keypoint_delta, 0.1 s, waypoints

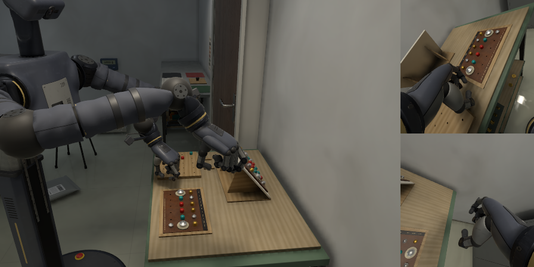R 53 372 639, 0 100 0, 98 0 -20, 28, tips 16 17 107, 16 77 108, 6 43 74, -10 40 66, -21 39 59. L -117 579 944, 0 100 -1, -87 1 49, 10, tips 18 -29 106, 18 -65 108, 6 -43 74, -10 -40 66, -21 -39 60. Base. Camera 625, 0 39 92, 100 -1 0

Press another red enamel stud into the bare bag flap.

R500501500495499501504499499t500500499i500500500m500500500r500500500l500500499 L488500595494500502505500502t500500499i500501500m500500500r500501499l500500499 B500500500
